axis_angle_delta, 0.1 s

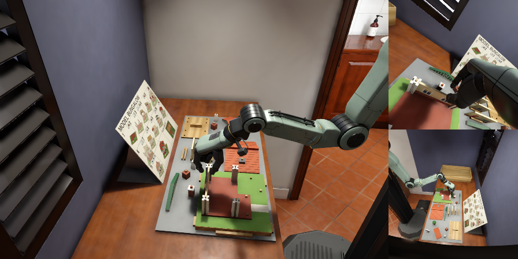R 614 227 144, 5 -1 -100, 100 7 5, 7, tips 19 38 148, 21 76 150, 8 52 89, -13 48 79. Base. Camera 419 915 809, 27 -78 -57, -95 -32 -1

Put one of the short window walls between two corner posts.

position: 1.6 -4.2 1.3; rotation: -0.04 0.89 0.45 1.1; thumb: 0.0 0.0 0.0; index: 0.0 0.0 0.0; middle: 0.0 0.0 0.0
base: 0.0 0.0 0.0
